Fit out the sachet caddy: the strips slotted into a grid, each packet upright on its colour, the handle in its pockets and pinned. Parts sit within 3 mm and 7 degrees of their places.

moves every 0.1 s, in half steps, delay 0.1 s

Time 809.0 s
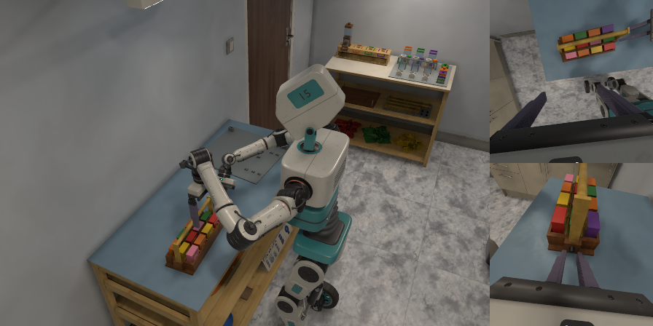C538 R456859616472571436408500540026e545800687 L459778527500600500546500589128e495745471

R528420540515500494500
R543434560520502490500
R554458578523502487500
R562478590527502486500
R565490593531502485500
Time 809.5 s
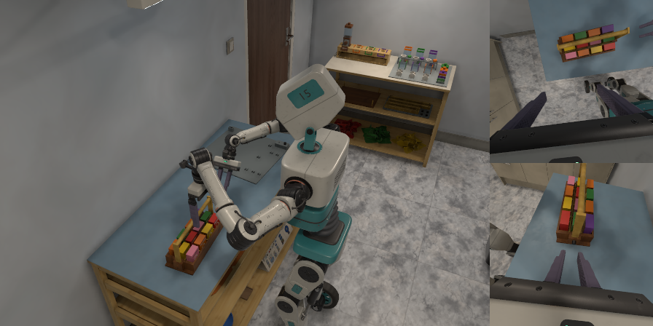C538 R467840632477583449409500542030e552782700 L459778527500600500546500589128e495745471

R568496595531502485500e534450532
R566498597531502485500e535456527
R566498597530502483500
R568498595530502483500
R568498595530504483500
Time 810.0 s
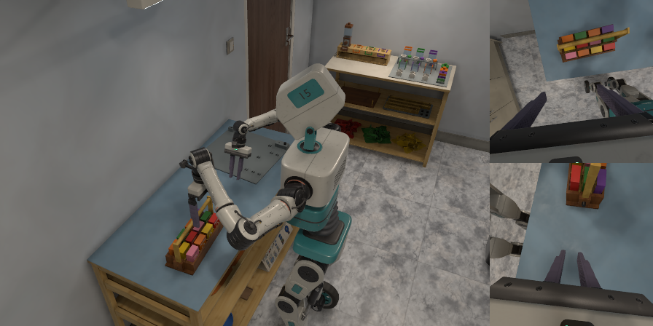C538 R485839658488596476410500544030e562772708 L459778527500600500546500589128e495745470

R568498597530504483500
R568500597530502483500
R568500597530502483500
R568500595530502483500
R566498595530504483500e528482510
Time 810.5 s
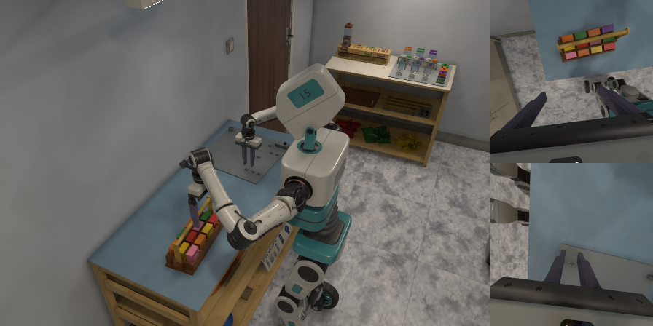C538 R502838682501600502412500547030e570768711 L459778527500600500546500589128e495745470

R566500595530504483500e527484507
R568500595530502483500e531490507
R570500594530502483500
R568500595530504483500
R567500593530504483500
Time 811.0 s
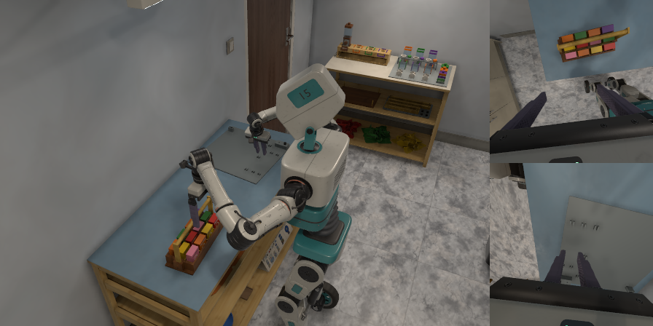C538 R520838708516594529413500549030e580765714 L459778527500600500546500589128e495745470

R567500593530502481500
R567502593530502481500
R567502593530504483500
R566502591530504483500
R566502591528504481500e521504502
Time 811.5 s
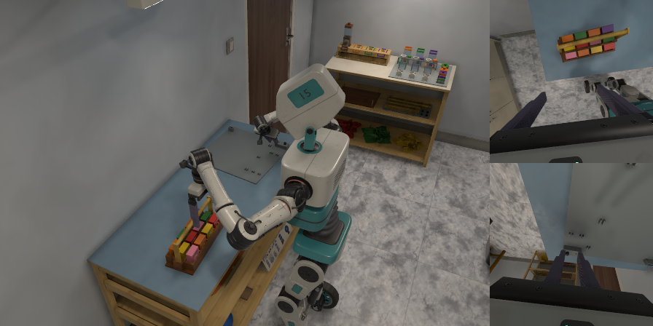C538 R541839737534576555415500552030e589767715 L459778527500600500546500589128e495745470

R564504590528502481500e519504501
R562508588528502483500e513508500
R550516569523502487500
R528522540512500492500
R510522514505500496500
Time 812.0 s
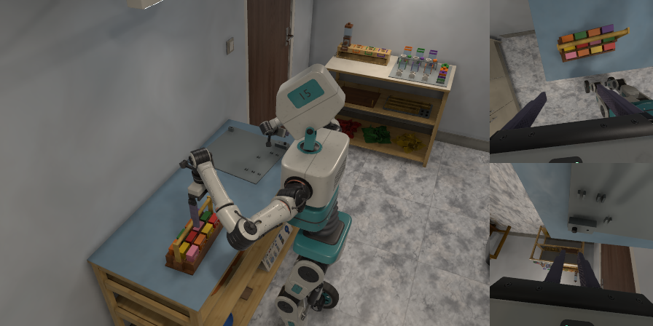C538 R556841758545557569416500554030e592768715 L459778527500600500546500589128e495745470

R503514503
R500508500
hold
hold
hold
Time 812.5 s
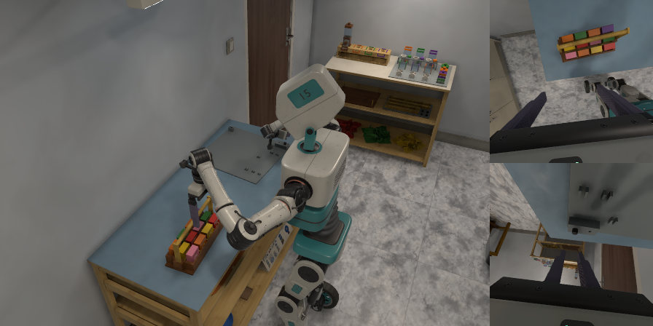C538 R557844760546554570416500554030e591770715 L459778527500600500546500589128e495745471

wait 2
R500516500
R500534500
R498550501
R498556501
R500550500
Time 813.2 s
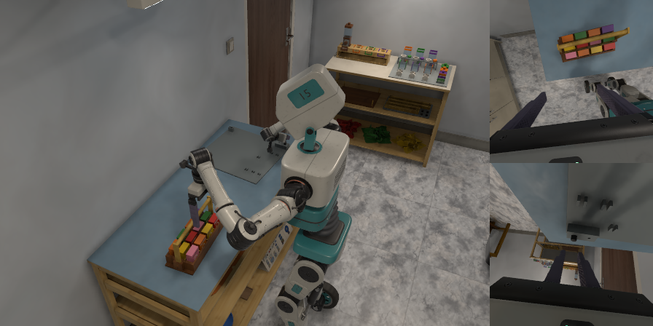C538 R557851760546554570416500555030e589772715 L459778527500600500546500589128e495745471

R500536500
R500520500
hold
hold
R500500500500500500492
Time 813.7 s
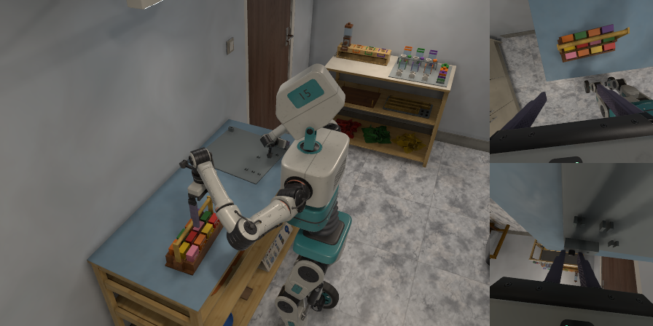C538 R557859760546554570416500554030e585776714 L459778527500600500546500589128e495745471

hold
hold
R500500500500500500492
hold
R500500500500500500493
hold
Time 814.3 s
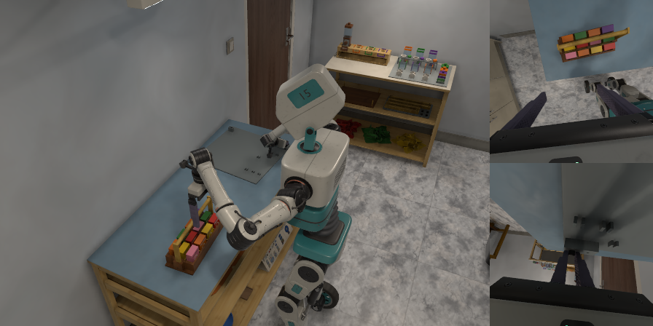C538 R557859760546554571416500555017e585776714 L459778527500600500546500589128e495745471

hold
hold
R500500500500500500494
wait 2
R500474500
R500446500
R500426500
R499416498498500501500
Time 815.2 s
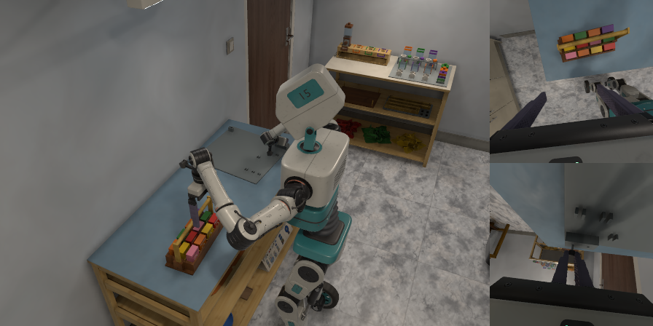C538 R557851760546554570416500554014e590772715 L459778527500600500546500589128e495745471

R494408495494496502500
R491408492488490503500
R488426487481486506500
R482452482474482505500
R480472481472480504500
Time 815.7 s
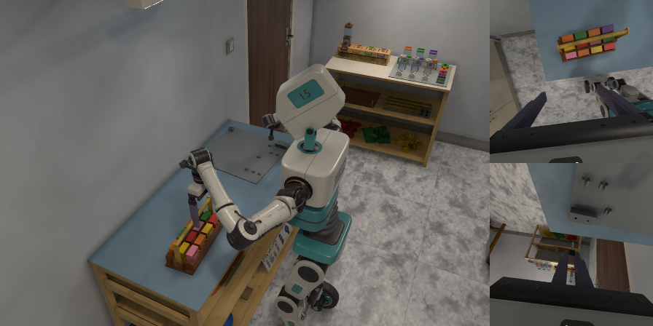C538 R555830758539562568412502548014e600765715 L459778527500600500546500589128e495745471

R479482479470478505500
R481488478470478503500
R483490478471478500500
R481492478472478498500
R484494480472478496500
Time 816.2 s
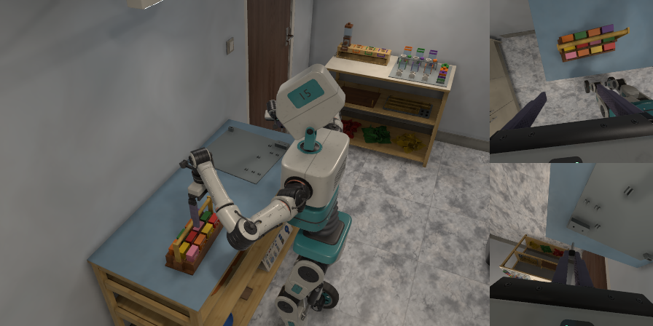C538 R549825751523582553404511525014e609762714 L459778527500600500546500589128e495745471

R486498479471478494500
R486498479471478494500
R483498478472476491500
R485498477474476489500
R487498479476476488500e478486502
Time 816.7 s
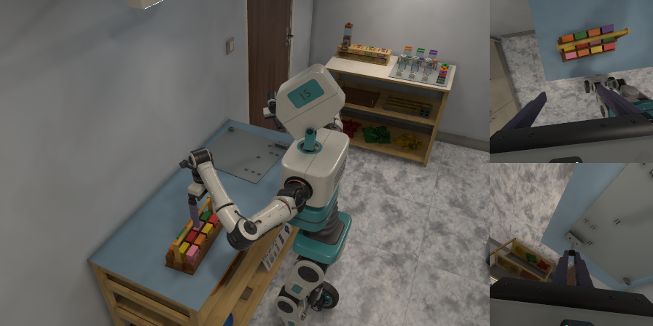C538 R545824746519592535402520501014e607761714 L459778527500600500546500589128e495745471

R490500480476476488500
R490500480475476486500
R490500480477476484500
R488500481478476483500
R490500480480476483500
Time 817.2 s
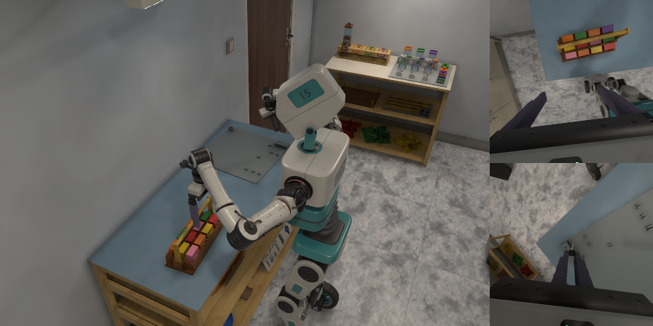C538 R542824740525595518408529473014e599759715 L459778527500600500546500589128e495745470

R492498481480474483500
R493498483482474480500
R491498484484474480500
R491498484484474480500
R494498485484474480500e450482492
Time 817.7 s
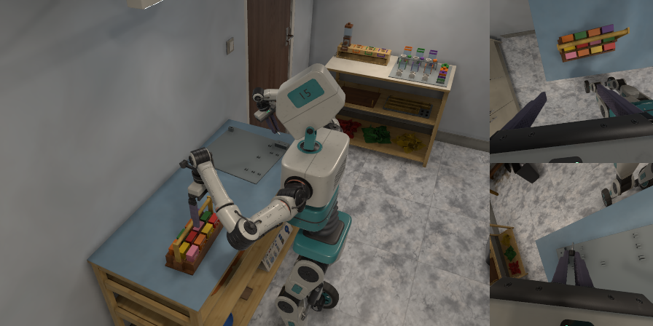C538 R540823735539592509424537446014e587757714 L459778527500600500546500589128e495745470

R494500485486474479500e447476489
R492496486487474479500e448480486
R492496488489474478500e450486486
R493496490489474478500
R495498489490476480500
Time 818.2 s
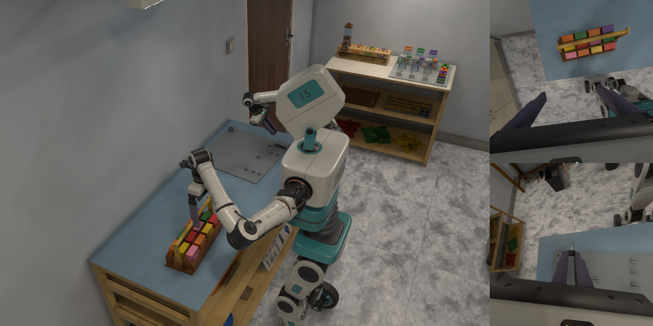C538 R538823731555583509449542425014e574753711 L459778527500600500546500589128e495745471

R495498491494482485500
R496498495497488488500
R499500498498494494500
R500500500
hold
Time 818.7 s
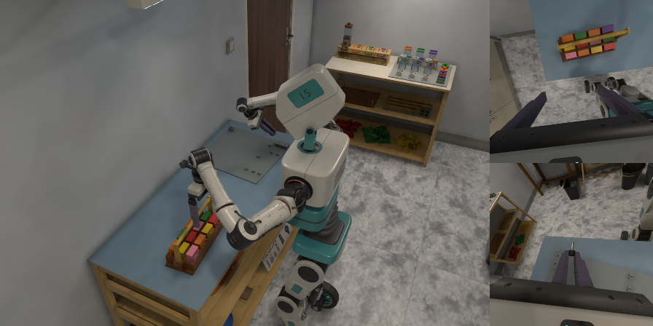C538 R537822729564576513466543416014e566754709 L459778527500600500546500589128e495745470

hold
hold
B500500505
B499500513
B498500522
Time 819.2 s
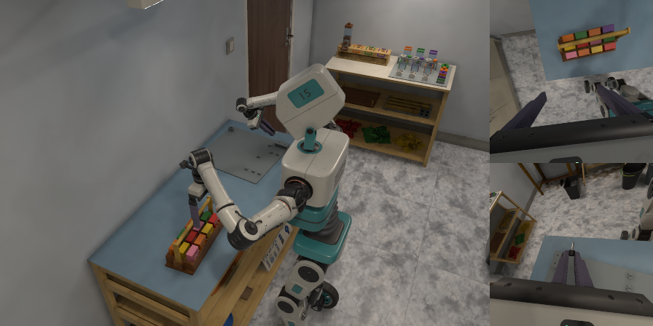C538 R534822729563576514468542415014e564754709 L460778525500600500544500590128e497745469

L501500498 B498500530
R498500499 B498500538
B497500546
R498500499500498500500 L499500498 B497500554
B496500560
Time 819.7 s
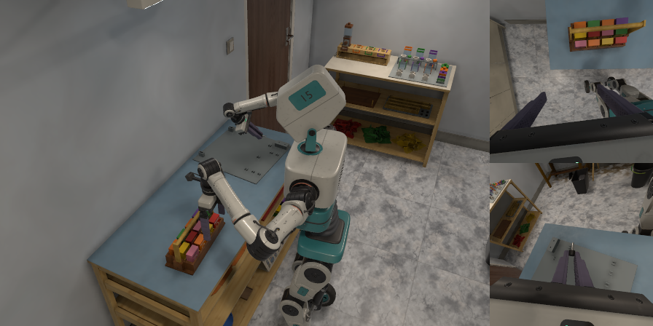C538 R512822719560576524482542411014e545754704 L471778507500600500530500596128e516745457

B496500565
B496499570
B496499575
B495500578
L502500499 B495500579
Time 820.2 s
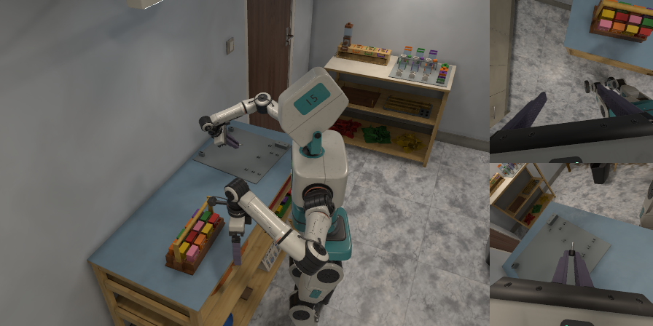C538 R482822698553576538504542410014e520754693 L494778482500600500506500600128e545746446

R499498498 B495500580
B495499581
L500500500 B495499580
B495500578
B495500575
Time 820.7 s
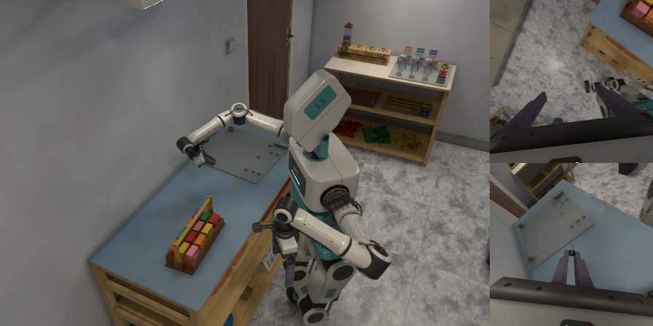C538 R453822662539576552531543415014e491754669 L530778460500600500475500597128e590746441

B495500571
B496500566
R501502502 B497500561
L498500501 B497499554
B497500547
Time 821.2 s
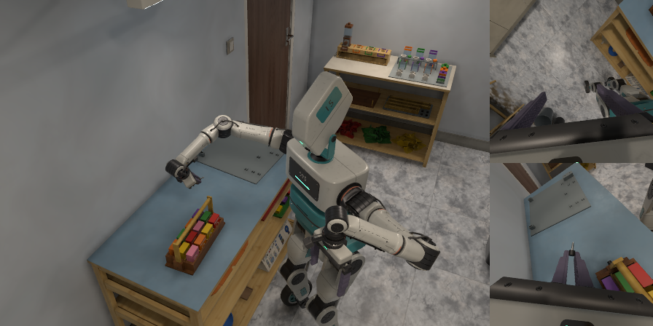C538 R438822627524576560552543426014e472754642 L564778451499600500451500587128e628746448

R501500502 B497500540
R501500502 B498500532
L498500501 B499500523
R499500502 B499500514
R499500502 B500500507
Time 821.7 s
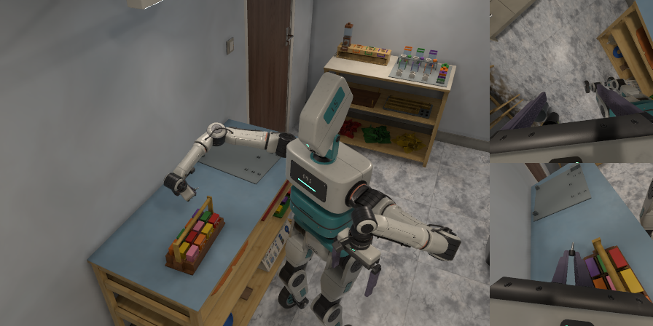C538 R434822608516576563561543433014e465754627 L581778450500600500440500580128e647746456

L500500500 B505500509
B514500522
R499502496 B524501539
B533502553
L501502498 B539502562
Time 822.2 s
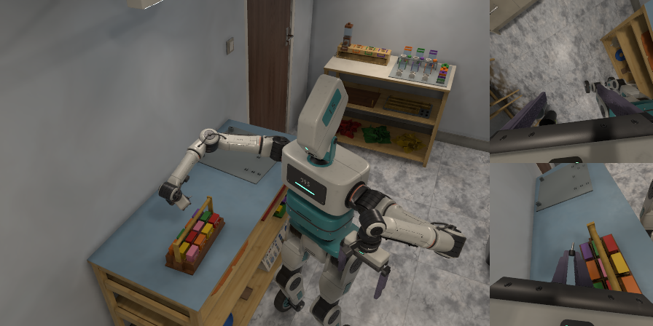C538 R426822590510576564567542439014e458754614 L587778445500600500433500575128e651745457

R499500496 B542502567
R499500498 B542502568
B539503564
L502500499 B534502557
B528501546
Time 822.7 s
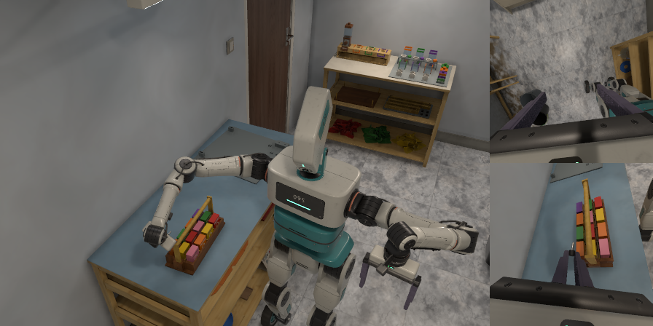C538 R412822534494576565580543457014e437754565 L604778433500600500417500556128e663746462

B519501531
R499500504 B509501515
R500498506 L498498501
L499498502
hold
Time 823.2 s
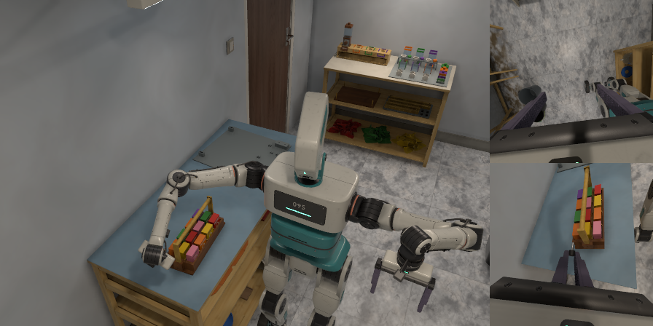C538 R411822516489576564583543463014e433754545 L610778431500600500413500549128e668745464

hold
hold
hold
hold
hold
R501514502
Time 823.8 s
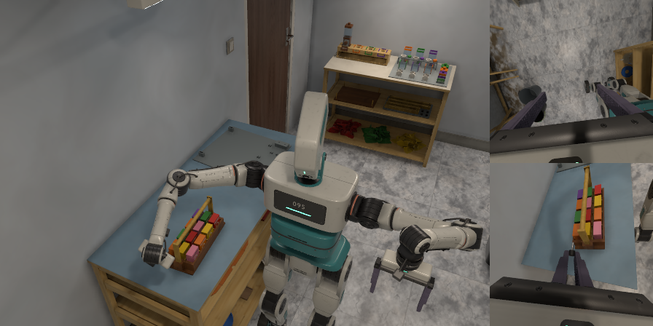C538 R411822516489576564583543463014e433754545 L610778431500600500413500549128e668745464

R499534504
R496562507500502500500
R497584509
R497596509
R497598509498502501500
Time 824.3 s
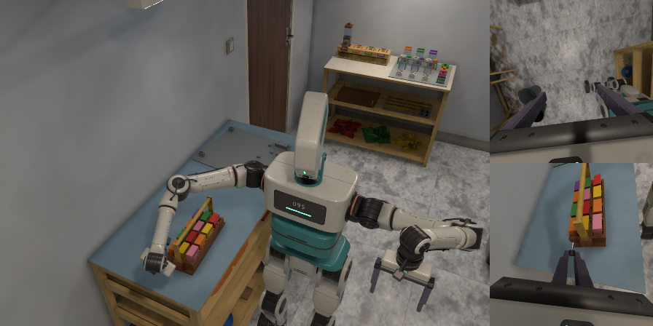C538 R410837518490576564582543463014e432759544 L610778431500600500413500549128e668745464

R497596511
R497588509
R497566505
R499542502
R500522500
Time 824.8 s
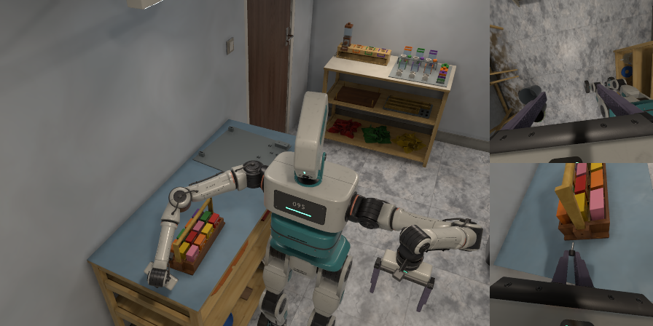C538 R410860520490576564582543462014e433771541 L610778431500600500413500549128e668745464

R500512500
R499506498500502500500
R500504500
hold
hold
